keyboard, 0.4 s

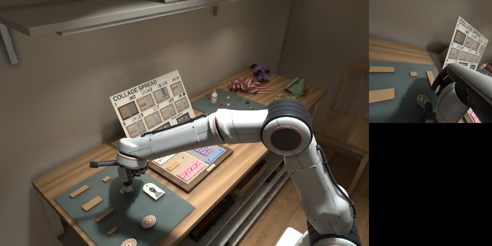R -192 744 724, -7 100 -1, -15 0 99, 19, tips 24 38 154, 24 95 157, 9 62 105, -14 57 94, -30 56 85. Base. Camera 790, 1 54 84, 100 -3 0

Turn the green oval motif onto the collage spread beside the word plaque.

> a2 f2 s2 e1
